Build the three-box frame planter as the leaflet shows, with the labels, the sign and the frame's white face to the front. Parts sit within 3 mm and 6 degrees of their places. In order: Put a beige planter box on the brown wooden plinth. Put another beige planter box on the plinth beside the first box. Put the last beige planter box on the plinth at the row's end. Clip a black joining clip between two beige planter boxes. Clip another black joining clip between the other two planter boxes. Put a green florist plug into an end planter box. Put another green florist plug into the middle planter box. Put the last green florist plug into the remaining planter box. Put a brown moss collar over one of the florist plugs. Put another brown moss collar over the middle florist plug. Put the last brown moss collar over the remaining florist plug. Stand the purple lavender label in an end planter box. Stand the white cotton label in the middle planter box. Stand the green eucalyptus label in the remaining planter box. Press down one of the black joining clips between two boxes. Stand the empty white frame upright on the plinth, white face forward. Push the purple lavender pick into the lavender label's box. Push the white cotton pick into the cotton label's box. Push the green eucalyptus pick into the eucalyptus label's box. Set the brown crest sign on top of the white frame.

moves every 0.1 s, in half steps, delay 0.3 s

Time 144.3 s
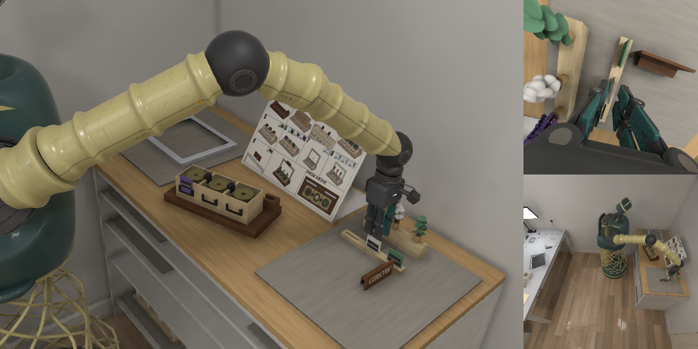C532 R588707522500600500425500434018e497586477

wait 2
R497514500
R496528499
R497532500
R500526500
R500514500
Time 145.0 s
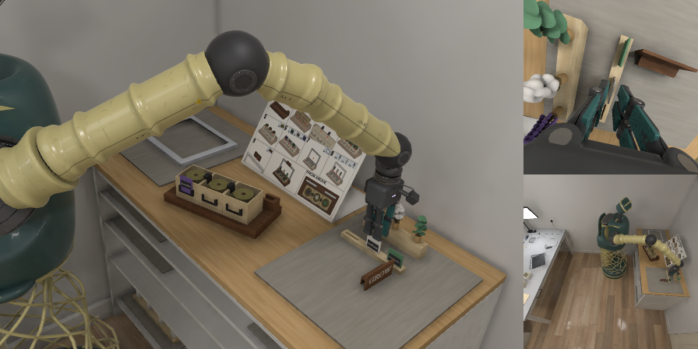C532 R587709522500600500425500434018e497586477

hold
hold
R497498500501502499482
hold
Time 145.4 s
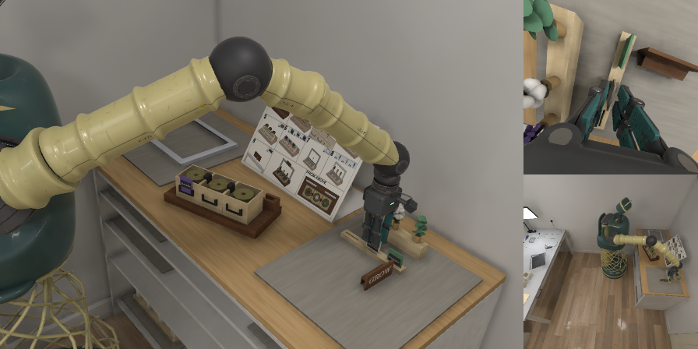C532 R587714522500600500425500434018e498589478

R500500500500500500500
Re504506493
hold
hold
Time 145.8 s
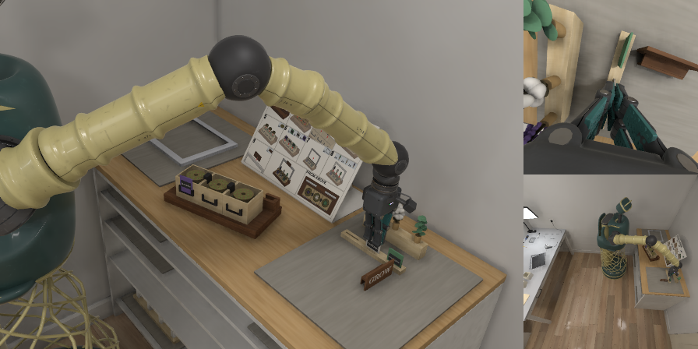C532 R587714522500600501424501435003e498588478

hold
hold
R500480500
R497456500
R486434503
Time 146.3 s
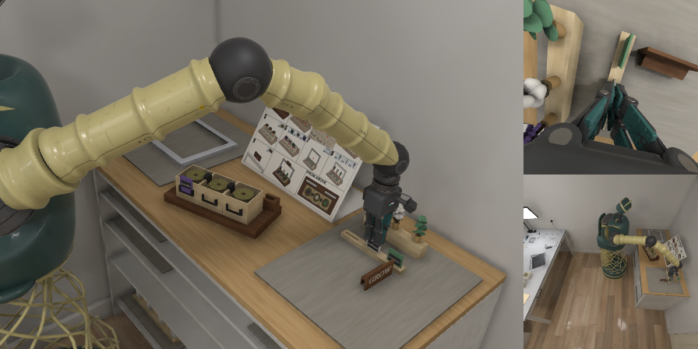C532 R587714522500600501424501435002e499589477

R472426509500498500500
R442442516501494501500
R414464521501492501500e458436489
R400478524501492501500e455438492
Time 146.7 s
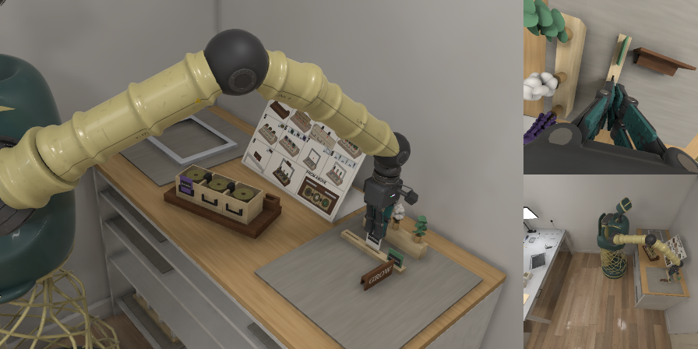C532 R586706522500600501424501434002e495583476

R395482526503492503500e455442494
R395486529501492504500e456448499
R397486527501492504500e456452499
R395488526503492503500e455454500
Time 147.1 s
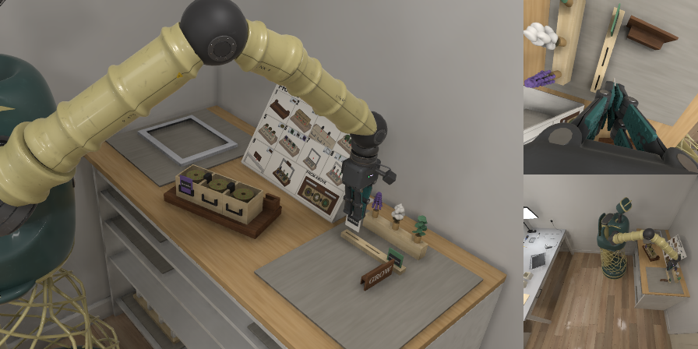C532 R570696527501600502428502431002e486569474

R393486526503490503500e455456500
R394486527503490503500e456458502
R395486529503492503500e456460502
R395488529501492501500e455464503
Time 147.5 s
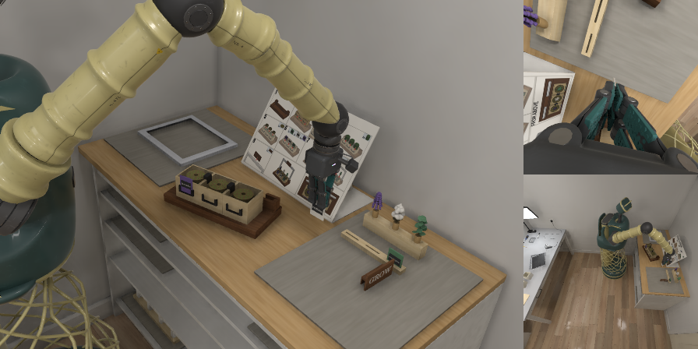C532 R547693533499600504432502426002e475557475

R395486526501492501500
R395486526501492504500
R395486526501492504500
R397488527503492503500
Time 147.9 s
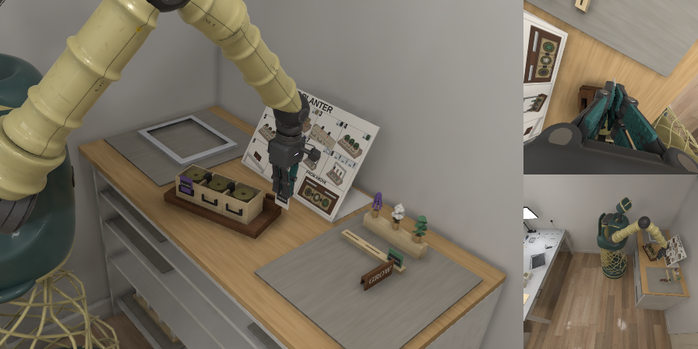C532 R524690539498600506438503422002e465548476

R395488529503490503500e459474502
R397490527503490503500e463478503
R404496526503492503500e466482509
R424516529503494503500
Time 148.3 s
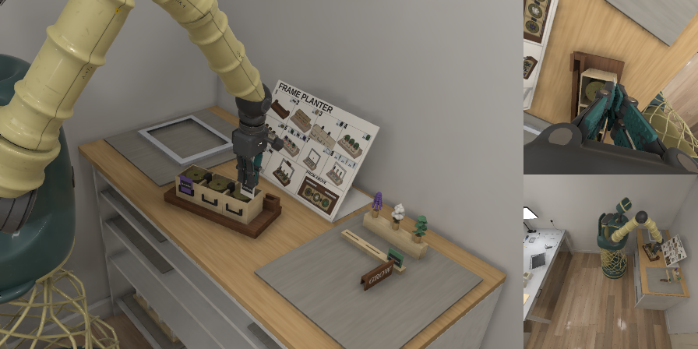C532 R501687545497600507443504418002e453540478

R448536527501496504500
R476542521500498503500
R496536513
R500518506
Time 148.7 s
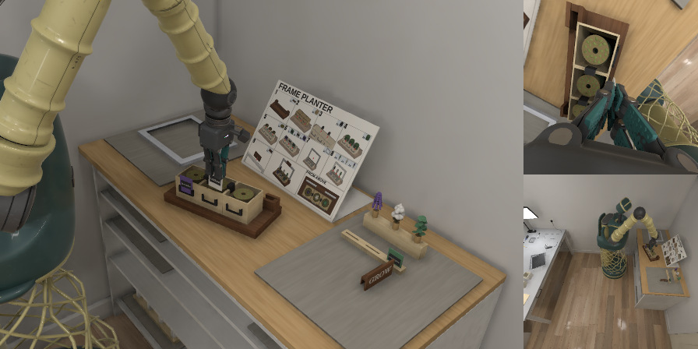C532 R480687552496600508448505415002e445536482

R499504501
hold
hold
hold
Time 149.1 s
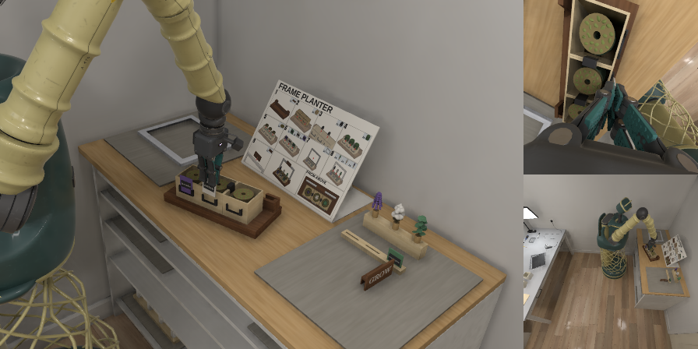C532 R477695555494600508449504414002e448540488

hold
R500500500
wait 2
R501502501
R501504501
R501504504
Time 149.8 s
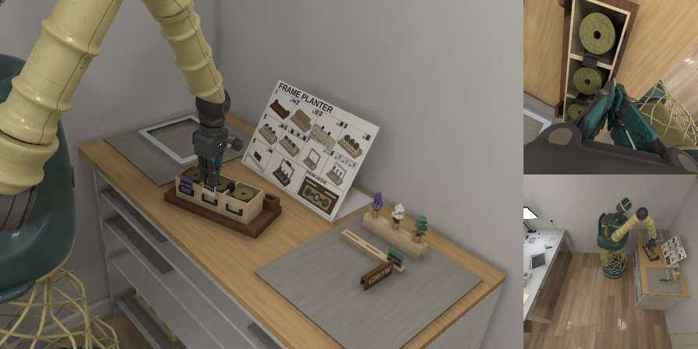C532 R477695555494600508449504414002e448540489

R501504504503498500500
R501504504
R501504504
R500504503
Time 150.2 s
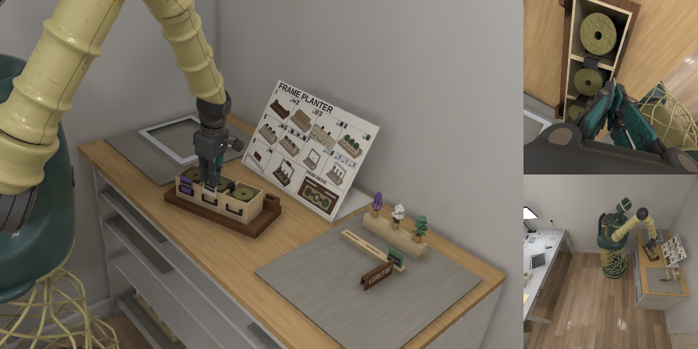C532 R478696556494599508449504414002e449540489

R500504503
R501504501
R501506501
R501508499
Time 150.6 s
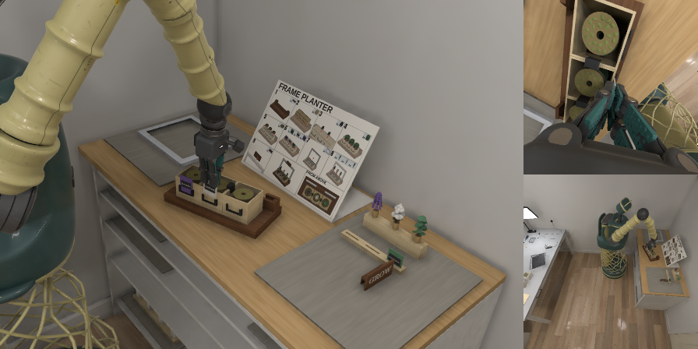C532 R478696556494599509449505414002e450541489

R501506499
R500506500499500499500
R499506501496500496500
R497506503494500494500
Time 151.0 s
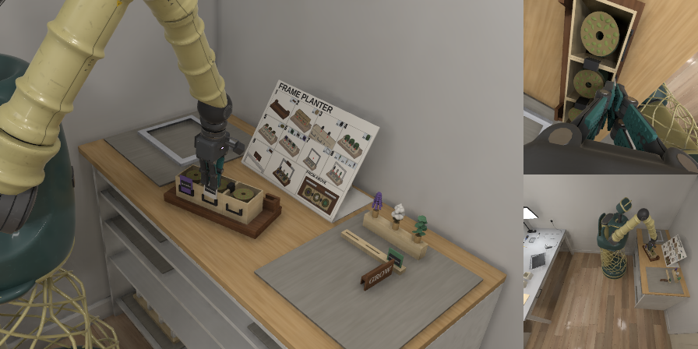C532 R478698556494599509449505414002e451541490

R496506504496500493500
R496506504496500493500
R497506503494500494500
R497506503496500496500
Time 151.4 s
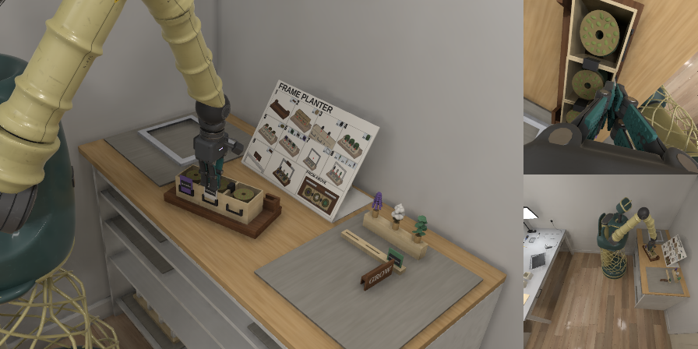C532 R478699556497600506449504414002e448541494

R499506501
R499506501499500501500
R500508500499500501500
R501508501
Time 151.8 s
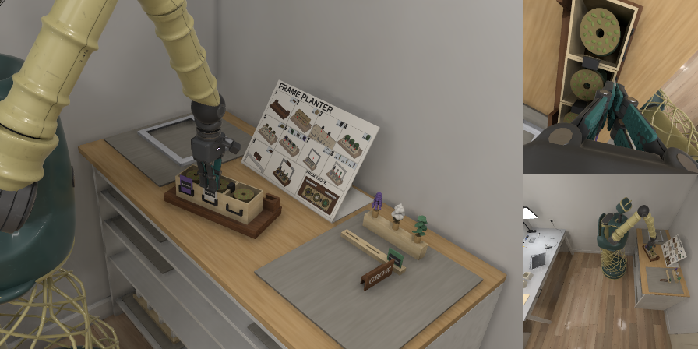C532 R477701557501600503449503414002e443541501

R499508501497500500500
R500500500500500500500
hold
R500500500
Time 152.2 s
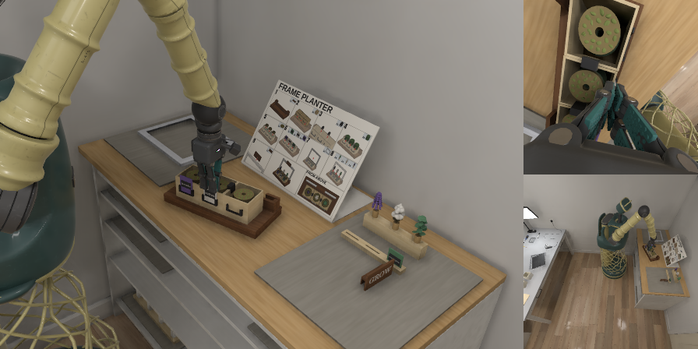C532 R477702557500600502449502414002e444542503

hold
hold
hold
R500500500500500500514
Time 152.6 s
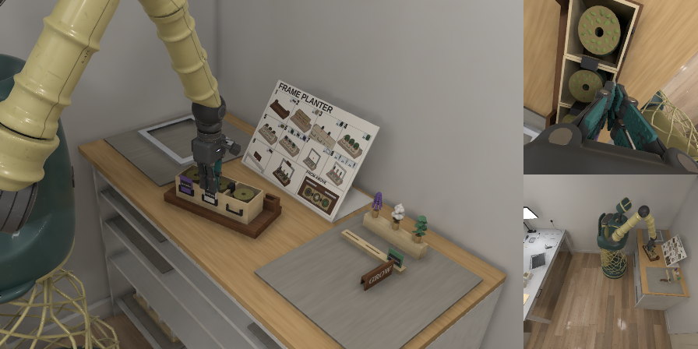C532 R477702557500600502449502414002e444542503

R500500500500500500510
hold
hold
hold
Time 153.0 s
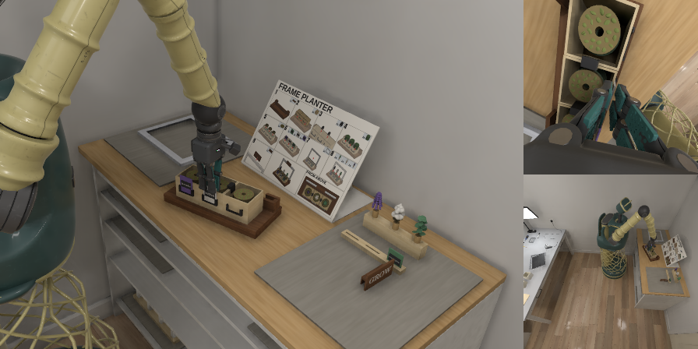C532 R477702557500600502449502414018e444542503

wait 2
R500498500
R500492500
R500478500
R504468499
R513464496
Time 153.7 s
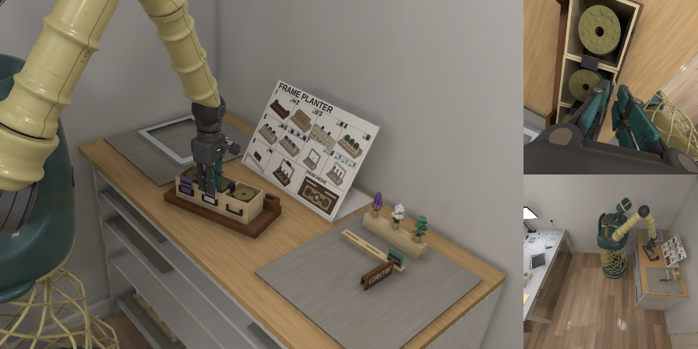C532 R477702557500600502449502414016e443542503

R527468490500502500496
R547476484500504500500
R564488476499506501500
R582498469499506501500e545516469
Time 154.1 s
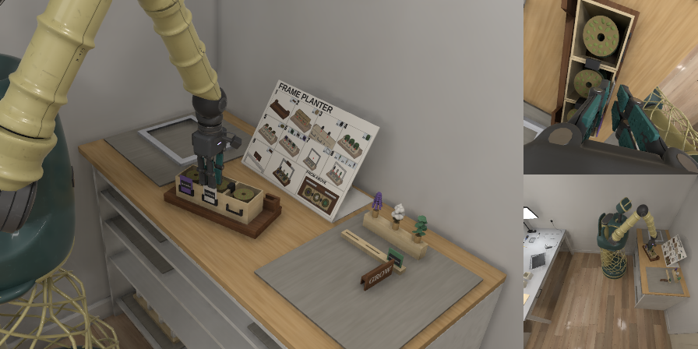C532 R478696556500600502449502414016e441539499

R593504466500506500500e552520467
R597506464500508500500e552522473
R595506464499508499500e548524477
R595506464499506499500
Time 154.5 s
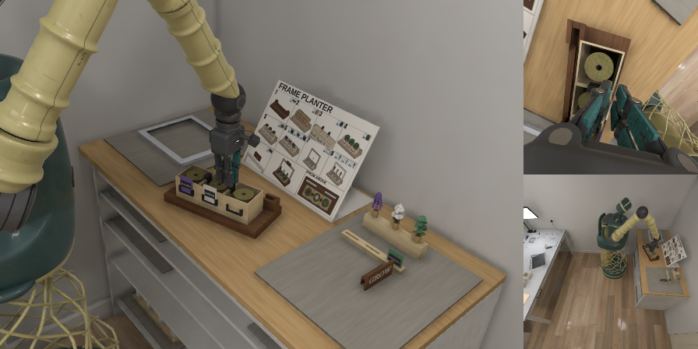C532 R492692551500600502446501416012e447540492

R597506464499506499500
R597506464500508497500
R595506464500508497500
R596504466499508499500e547534476
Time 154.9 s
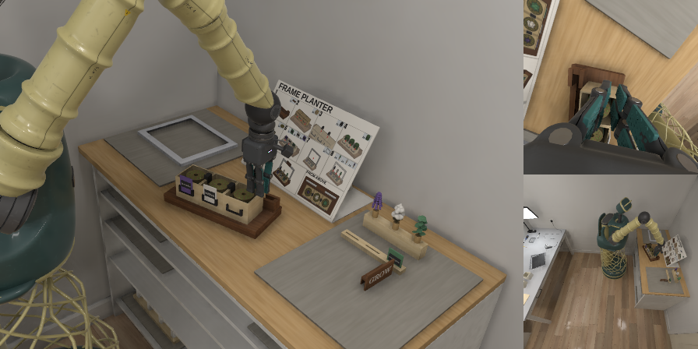C532 R513694543499600501441501419012e459546485

R596506466499508499500e548536477
R596508463500506500500
R595506464500506500500
R596506466500508497500
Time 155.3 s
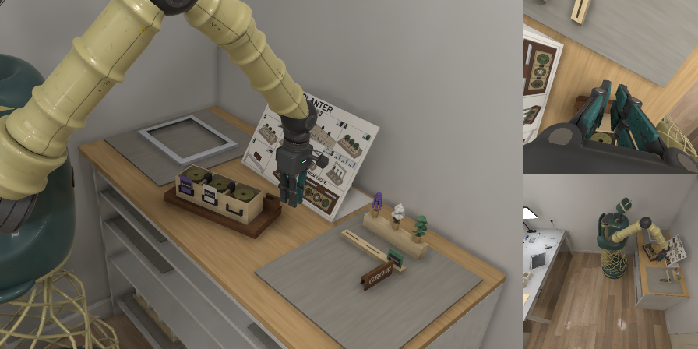C532 R535695534500600501437501423012e469553479

R596506466500508497500
R595506467499508499500
R596506466499508499500e542550486
R595506464499506499500
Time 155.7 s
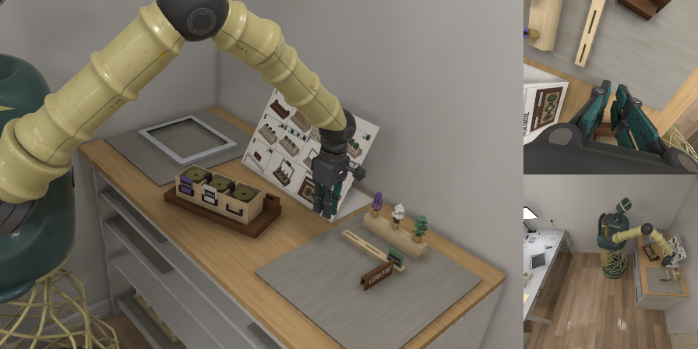C532 R556696526499600501433500426012e480562475

R595506464500506497500
R595508467500508497500
R586514470500506500500
R568530477500504500500
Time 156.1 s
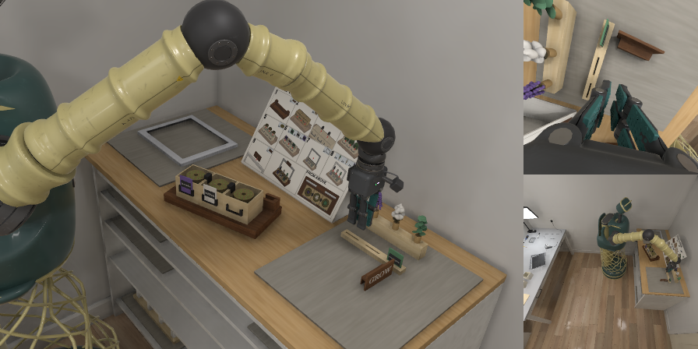C532 R577698517499600500429500430012e489573471

R548540483500504497500
R524536493
R506526500
hold
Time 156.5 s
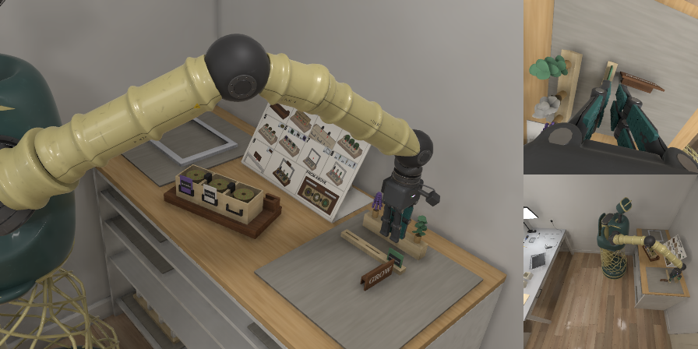C532 R596701510498600501425499433012e498587471

R499504501
hold
R499500501
hold
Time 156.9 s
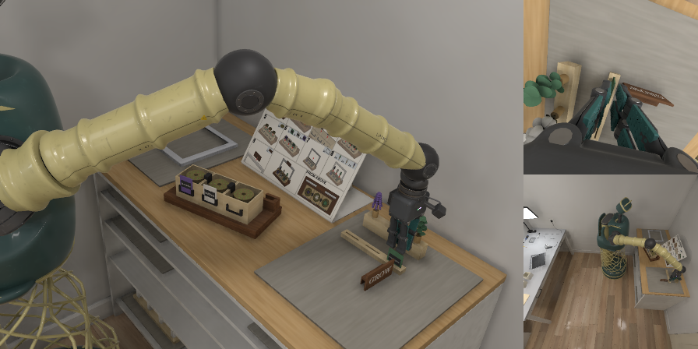C532 R599707509500600501425500434012e501592471

hold
R499498501
R499498501
hold
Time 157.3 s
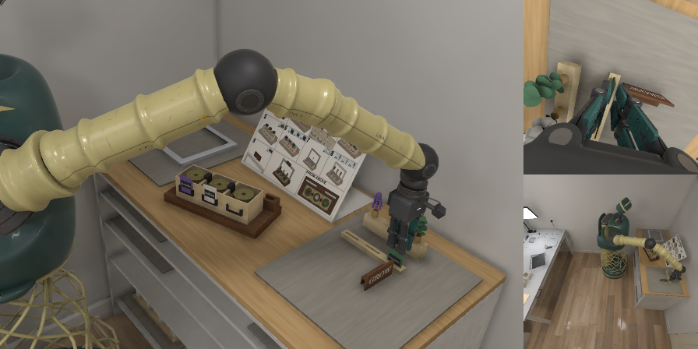C532 R599708509500600501425500434012e501592471

hold
R497512500
R494526500e507512496
R497530500
R500524500
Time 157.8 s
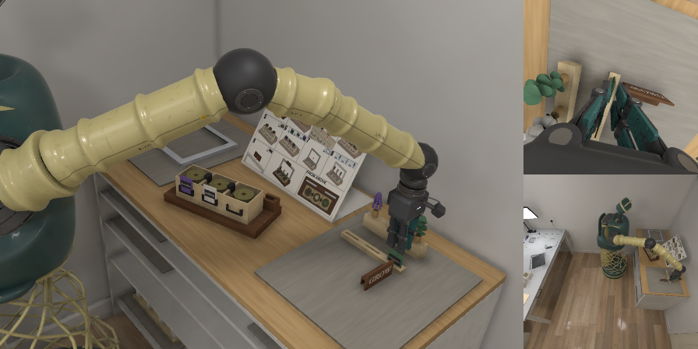C532 R599707509500600501425500434012e501592471

R499512501
hold
hold
R500498500500500500488
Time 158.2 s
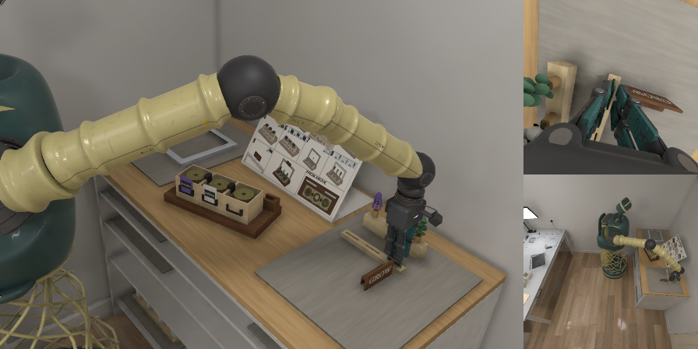C532 R599714509500600501425500434012e502595471

hold
hold
hold
hold
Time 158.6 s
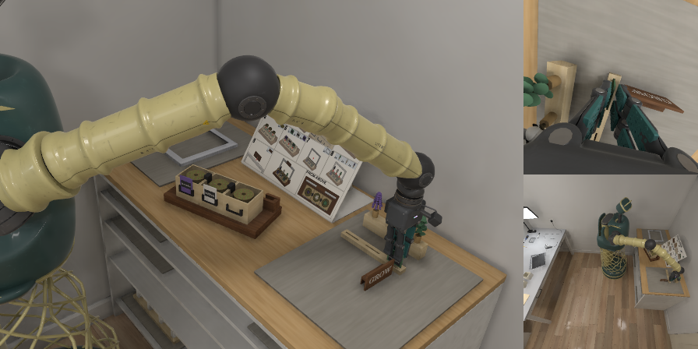C532 R599714509500600501425500434006e502595471

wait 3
R500500500
hold
hold
R500482500
R497462500
R484446504
R468442510500498500500
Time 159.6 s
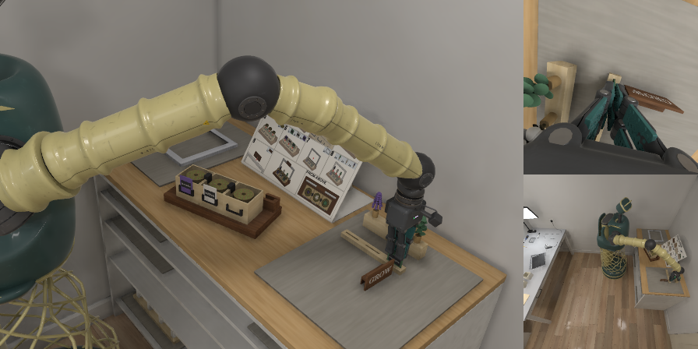C532 R599714509500600501425500434002e502595471

R443452517501494501500
R421466523501492501500e463436486
R408476527501492501500
R403480530503492503500
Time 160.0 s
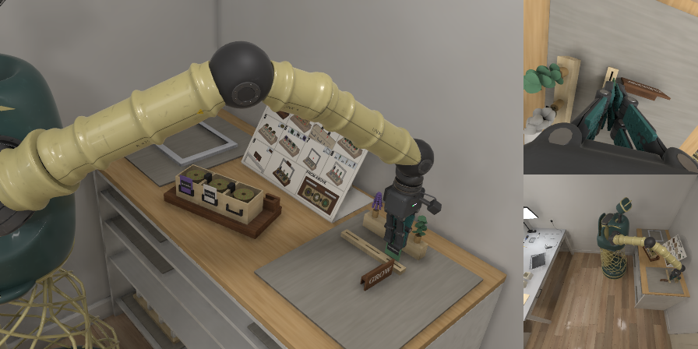C532 R595704510500600501425501434002e498587470

R401482529503492503500
R400482530503492503500
R401482529501492504500
R401484529501492504500e459454496
